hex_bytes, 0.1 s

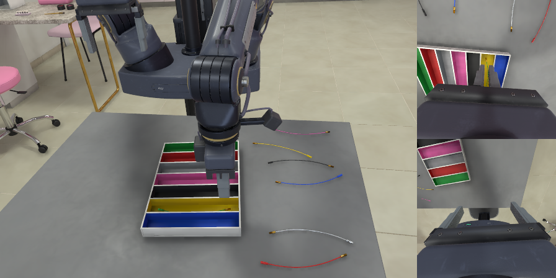R -223 246 727, 0 100 0, -99 0 13, 110. L -7 442 461, 0 100 0, -6 0 -100, 9. Camera 508, -5 58 81, 100 8 0

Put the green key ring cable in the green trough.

8008008008008008000007D9813860800800800E9D
